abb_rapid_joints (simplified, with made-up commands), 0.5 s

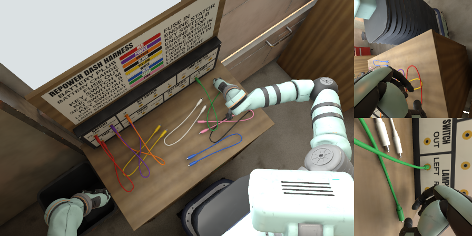R joints 49 62 -55 121 49 -106 74, 512 -285 25, 15 -58 -80, 97 25 0, 10, tips 15 23 91, 15 56 92, 6 36 62. L joints 58 103 -51 117 138 -70 -96, 445 343 144, 60 3 -80, 52 74 42, 10, tips 14 -23 90, 14 -56 91, 5 -36 63. Torso joints 208. Base. Camera 242 160 1075, 25 -18 -95, -60 -80 0
T_ROB_R: MoveAbsJ [49.3,61.6,-54.8,120.6,49.3,-106.4,73.8], v10, fine, tool0;
T_ROB_R: g_MoveTo 10.4;
T_ROB_R: Set_thumb [14.8,23.0,90.7];
T_ROB_R: Set_index [14.8,55.8,91.7];
T_ROB_R: Set_middle [5.5,36.2,62.1];
T_ROB_L: MoveAbsJ [57.9,102.7,-51.0,116.7,138.3,-69.7,-95.8], v10, fine, tool0;
T_ROB_L: g_MoveTo 10.4;
T_ROB_L: Set_thumb [14.3,-23.0,90.3];
T_ROB_L: Set_index [14.4,-55.6,91.2];
T_ROB_L: Set_middle [5.3,-36.4,62.7];
Set_torso [208.3];
Set_base [0.0,0.0,0.0];

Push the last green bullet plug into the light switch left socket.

T_ROB_R: MoveAbsJ [47.5,60.0,-56.5,118.6,44.1,-103.4,73.6], v50, fine, tool0;
T_ROB_R: g_MoveTo 11.1;
T_ROB_R: Set_thumb [14.7,22.9,90.7];
T_ROB_R: Set_index [14.7,56.7,91.8];
T_ROB_R: Set_middle [5.5,36.2,62.2];
T_ROB_L: Set_thumb [14.1,-23.3,90.1];
T_ROB_L: Set_index [13.9,-55.6,91.2];
T_ROB_L: Set_middle [5.0,-36.6,62.6];
